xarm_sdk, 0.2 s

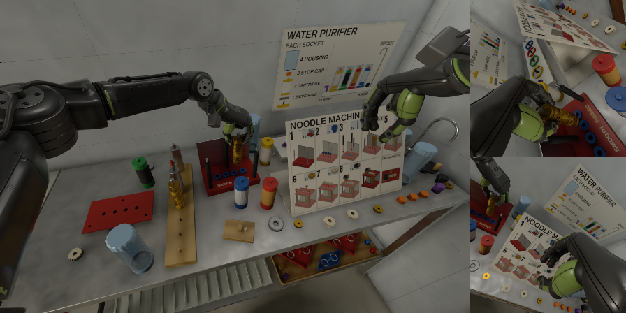R 424 -261 1175, 0 0 -100, 98 18 0, 22, tips 14 29 124, 24 66 126, 6 65 125, -10 41 66, -21 39 59. L 598 6 1000, 11 3 -99, -31 95 0, 22, tips 15 -28 124, 24 -65 125, 6 -64 125, -10 -43 56, -22 -42 51. Base. Head 2 43. Camera 106 -1 1402, 72 2 -69, 3 -100 0
right.set_servo_cartesian([424.2, -260.6, 1174.6, -180.0, 0.0, 100.1])
right.set_gripper_position(191)
right.move_thumb(14.4, 29.0, 123.9)
right.move_index(24.2, 65.8, 125.8)
right.move_middle(6.3, 65.3, 125.2)
right.move_ring(-9.8, 40.5, 65.7)
right.move_little(-21.1, 38.8, 59.3)
left.set_servo_cartesian([598.1, 5.5, 1000.1, -179.8, 6.6, -162.0])
left.set_gripper_position(193)
left.move_thumb(14.9, -27.9, 123.8)
left.move_index(23.6, -64.9, 125.2)
left.move_middle(5.7, -64.3, 125.2)
left.move_ring(-10.0, -43.1, 55.9)
left.move_little(-21.8, -41.9, 51.0)
base.move(0.0, 0.0, 0.0)
head.move(1.8, 43.5)

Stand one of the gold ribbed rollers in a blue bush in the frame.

right.set_servo_cartesian([424.2, -258.8, 1174.6, -180.0, 0.1, 100.1])
right.set_gripper_position(192)
right.move_thumb(14.5, 28.9, 123.9)
right.move_ring(-9.9, 40.5, 64.8)
right.move_little(-20.6, 38.6, 58.7)
left.set_servo_cartesian([599.1, 5.9, 988.5, -179.6, 7.0, -162.3])
left.set_gripper_position(65)
left.move_thumb(16.6, -51.1, 116.2)
left.move_index(22.0, -53.3, 122.0)
left.move_middle(5.4, -52.5, 120.2)
left.move_ring(-10.0, -42.7, 55.8)
left.move_little(-21.2, -41.2, 51.1)
base.move(0.1, -0.2, 0.0)
